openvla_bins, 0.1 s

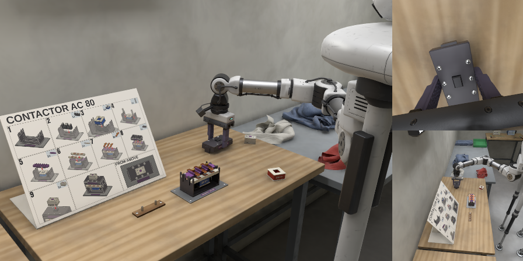R 81 42 1458, -3 93 37, -74 -27 62, 57. Base. Camera 1465, 2 -93 -37

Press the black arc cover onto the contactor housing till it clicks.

128 120 124 128 128 128 107 128 128 128
